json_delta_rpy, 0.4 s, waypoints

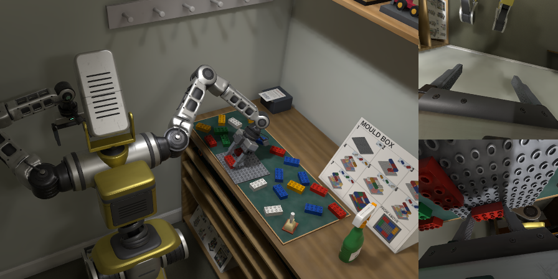R 91 -497 41, 4 57 -82, -100 6 0, 63. L 333 74 176, 0 0 -100, 0 100 0, 110. Base. Camera -1031 236 1216, 68 -38 -63, -46 -89 3

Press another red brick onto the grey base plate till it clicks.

{"right": {"position": {"x": -0.8, "y": 1.2, "z": -9.4}, "rotation": {"roll": -0.6, "pitch": 0.2, "yaw": -0.3}, "grip": 0.48}, "left": {"position": {"x": 0.1, "y": -0.6, "z": -0.2}, "rotation": {"roll": 0.1, "pitch": 0.0, "yaw": 0.0}}, "base": {"forward": -0.1, "left": 0.1, "turn_left": 0.0}}
